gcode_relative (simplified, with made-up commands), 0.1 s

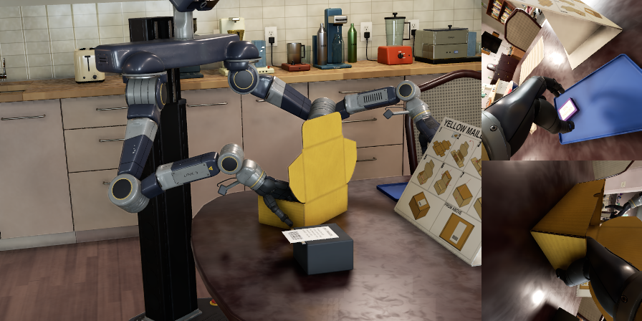R 515 -98 772, 67 -9 -74, -1 99 -13, 5, tips 12 37 123, 21 57 124, 4 57 124, -12 56 121, -28 57 109. L 656 451 843, 8 19 -98, -89 46 1, 65, tips 15 -7 125, 24 -87 125, 6 -87 125, -10 -40 66, -21 -39 60. Base. Camera 1571 -1430 1368, -66 71 -24, 74 67 -4

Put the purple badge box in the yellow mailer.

T1 G91 G1 X0.0 Y0.0 Z0.0 A0.0 B0.0 C0.0 S0.0
T2 G91 G1 X10.8 Y9.4 Z-2.4 A0.2 B-0.3 C1.8 S65.3
